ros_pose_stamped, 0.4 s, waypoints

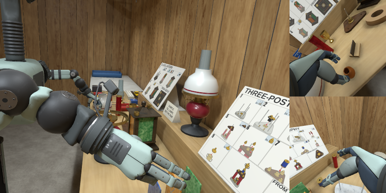R 467 -556 299, 77 28 -57, 36 -93 2, 81, tips 12 -10 103, 20 89 104, 5 90 105, -8 34 55. L 346 472 58, 0 -11 -99, -100 4 0, 53, tips 13 -7 105, 20 -73 106, 5 -72 105, -8 -34 55. Base. Camera 345 -840 502, 25 93 -25, 97 -24 8
right_pose: {position: {x: 0.4665, y: -0.5558, z: 0.2990}, orientation: {x: -0.872, y: -0.166, z: -0.455, w: 0.076}}
right_gripper: {position: 0.0806}
right_thumb: {thumb_x: 0.0123, thumb_y: -0.0103, thumb_z: 0.1033}
right_index: {index_x: 0.0201, index_y: 0.0893, index_z: 0.1043}
right_middle: {middle_x: 0.0055, middle_y: 0.0898, middle_z: 0.1053}
right_ring: {ring_x: -0.0082, ring_y: 0.0336, ring_z: 0.0554}
left_pose: {position: {x: 0.3456, y: 0.4722, z: 0.0584}, orientation: {x: 0.693, y: -0.719, z: 0.038, w: 0.039}}
left_gripper: {position: 0.0534}
left_thumb: {thumb_x: 0.0127, thumb_y: -0.0066, thumb_z: 0.1045}
left_index: {index_x: 0.0200, index_y: -0.0728, index_z: 0.1055}
left_middle: {middle_x: 0.0052, middle_y: -0.0722, middle_z: 0.1053}
left_ring: {ring_x: -0.0079, ring_y: -0.0341, ring_z: 0.0554}
base: {forward: 0.0000, left: 0.0000, turn_left: 0.000}

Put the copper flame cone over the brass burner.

right_pose: {position: {x: 0.4668, y: -0.5553, z: 0.2994}, orientation: {x: -0.872, y: -0.166, z: -0.455, w: 0.076}}
right_thumb: {thumb_x: 0.0125, thumb_y: -0.0100, thumb_z: 0.1036}
right_index: {index_x: 0.0207, index_y: 0.0891, index_z: 0.1045}
right_middle: {middle_x: 0.0054, middle_y: 0.0900, middle_z: 0.1052}
right_ring: {ring_x: -0.0082, ring_y: 0.0338, ring_z: 0.0550}
left_pose: {position: {x: 0.3405, y: 0.4734, z: 0.0135}, orientation: {x: 0.693, y: -0.719, z: 0.036, w: 0.036}}
left_gripper: {position: 0.0538}
left_thumb: {thumb_x: 0.0128, thumb_y: -0.0062, thumb_z: 0.1045}
left_index: {index_x: 0.0200, index_y: -0.0730, index_z: 0.1055}
left_middle: {middle_x: 0.0052, middle_y: -0.0715, middle_z: 0.1052}
left_ring: {ring_x: -0.0079, ring_y: -0.0342, ring_z: 0.0553}
base: {forward: -0.0002, left: 0.0002, turn_left: 0.000}
